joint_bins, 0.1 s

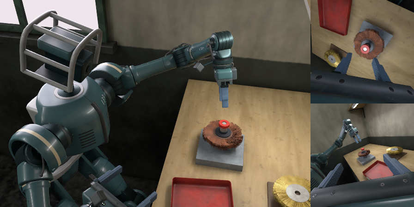R joints 46 40 13 102 -63 89 -23, 431 -253 1128, 25 97 -7, 97 -25 -6, 110. L joints 105 43 -65 81 -82 109 -111, 512 231 1087, 21 -22 -95, -39 87 -29, 56. Torso joints 257. Base. Camera 737 -723 1800, -37 71 -60, 89 45 -2

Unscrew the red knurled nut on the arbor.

128 128 128 128 128 128 128 255 139 117 104 113 136 130 96 129 128 128 128 128
